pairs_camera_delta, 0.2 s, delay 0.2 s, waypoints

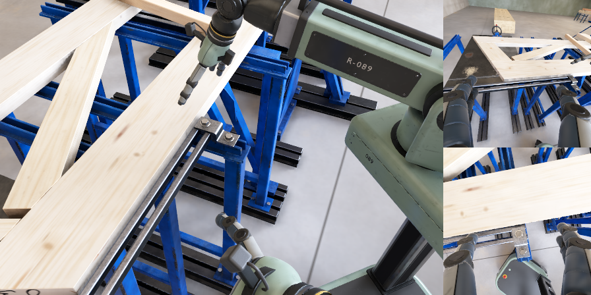R -51 -156 947, -32 54 78, 51 -60 62, 126, tips 0 -75 145, 12 74 147, -12 75 146. L -39 142 463, -71 -7 71, 58 -63 52, 126, tips 0 75 145, 12 -74 147, -12 -74 147. Camera 782, 1 -68 -73

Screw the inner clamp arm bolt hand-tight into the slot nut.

done
